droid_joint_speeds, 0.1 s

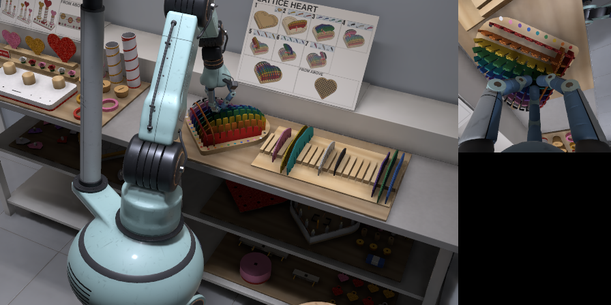R joints -40 24 103 -16 45 -101, 380 298 907, 8 -5 -100, -87 48 -9, 9, tips 0 -14 145, 11 6 144, -10 6 144. Torso joints 231. Base. Camera -546 -914 1906, 49 62 -61, 78 -62 0

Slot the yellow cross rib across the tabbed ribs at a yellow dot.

[0.43, -0.03, -0.02, 0.03, -0.03, 0.10, 0.95, 0.000, 0.000, 0.000, 0.015, 0.004, 0.006, 0.000, 0.000, 0.000, 0.000, 0.000, 0.000, 0.00]
